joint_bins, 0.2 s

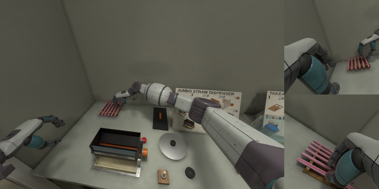R joints 98 29 -74 68 107 -43 -46, 908 0 62, 11 28 -95, 38 87 30, 16, tips 22 40 153, 30 76 154, 6 76 154. L joints 30 24 17 143 40 -74 16, 598 274 208, 48 -30 -82, -86 1 -51, 46, tips 21 -24 153, 30 -91 155, 6 -91 154. Torso joints 415. Base. Camera 230 -24 588, 81 -23 -54, -27 -96 0

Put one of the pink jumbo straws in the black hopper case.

126 126 124 123 133 132 121 36 128 128 128 128 128 128 128 128 128 128 128 128 128 128 128 128 100 128 128 128 128 128 128 128 128 128 128 128 128 128
